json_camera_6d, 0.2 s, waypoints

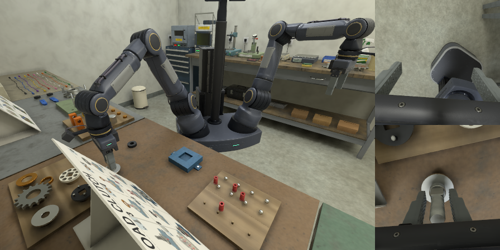R -272 131 618, 1 87 49, -66 -36 66, 35. L 623 -153 745, 2 87 49, -79 31 -52, 110. Base. Camera 464, -1 -87 -49
{"right": {"position": [-0.272, 0.131, 0.618], "rotation": [-0.748, 0.335, -0.573, -0.664, -0.359, 0.656], "gripper": 0.035}, "left": {"position": [0.623, -0.153, 0.745], "rotation": [0.609, 0.380, -0.697, -0.793, 0.311, -0.523], "gripper": 0.110}, "base": [0.000, 0.000, 0.000]}

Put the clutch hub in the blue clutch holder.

{"right": {"position": [-0.272, 0.131, 0.618], "rotation": [-0.748, 0.334, -0.574, -0.664, -0.358, 0.657], "gripper": 0.008}, "left": {"position": [0.623, -0.153, 0.745], "rotation": [0.609, 0.380, -0.697, -0.793, 0.311, -0.523], "gripper": 0.110}, "base": [0.000, 0.000, 0.000]}
